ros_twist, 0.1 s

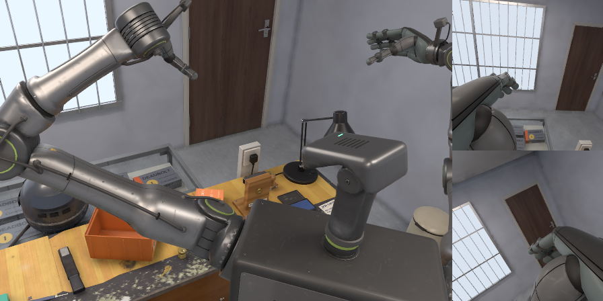R 700 -16 797, 4 91 -42, 99 3 16, 114, tips 18 -13 147, 25 124 148, 5 125 149, -15 125 145, -33 123 122. L 343 454 821, 62 -23 -75, -50 -85 -15, 114, tips 18 44 125, 25 -154 126, 5 -155 126, -15 -155 122, -37 -150 98. Camera -501 81 1195, 80 21 -57, 29 -96 5

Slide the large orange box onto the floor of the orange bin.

right_twist: {linear: {x: -0.002, y: -0.003, z: 0.001}, angular: {x: 0.00, y: 0.00, z: 0.00}}
right_gripper: {position: 0.114}
right_thumb: {thumb_x: 0.000, thumb_y: 0.000, thumb_z: 0.000}
right_index: {index_x: 0.000, index_y: 0.000, index_z: 0.000}
right_middle: {middle_x: 0.000, middle_y: 0.000, middle_z: 0.000}
right_ring: {ring_x: 0.000, ring_y: 0.000, ring_z: 0.000}
right_little: {little_x: 0.000, little_y: 0.000, little_z: 0.000}
left_twist: {linear: {x: 0.012, y: -0.054, z: -0.076}, angular: {x: -0.30, y: 0.44, z: -0.25}}
left_gripper: {position: 0.114}
left_thumb: {thumb_x: 0.000, thumb_y: 0.000, thumb_z: 0.000}
left_index: {index_x: 0.000, index_y: 0.000, index_z: 0.000}
left_middle: {middle_x: 0.000, middle_y: 0.000, middle_z: 0.000}
left_ring: {ring_x: 0.000, ring_y: 0.000, ring_z: 0.000}
left_little: {little_x: 0.000, little_y: 0.000, little_z: 0.000}
